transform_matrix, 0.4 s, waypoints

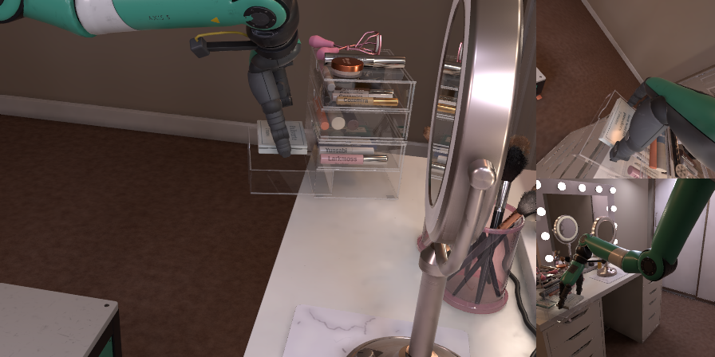R 610 81 79, 25 6 -97, -23 97 0, 69, tips 22 -5 154, 22 115 156, 8 56 79. Camera 757 -874 469, -15 88 -45, 98 19 5
matrix: -0.939 -0.233 0.255 0.610 -0.225 0.973 0.061 0.081 -0.262 0.000 -0.965 0.079; gripper: 0.069; thumb: 0.022 -0.005 0.154; index: 0.022 0.115 0.156; middle: 0.008 0.056 0.079

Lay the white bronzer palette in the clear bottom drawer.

matrix: -0.939 -0.233 0.255 0.611 -0.225 0.973 0.061 0.081 -0.262 0.000 -0.965 0.056; gripper: 0.054; thumb: 0.022 0.007 0.155; index: 0.022 0.104 0.157; middle: 0.008 0.055 0.080
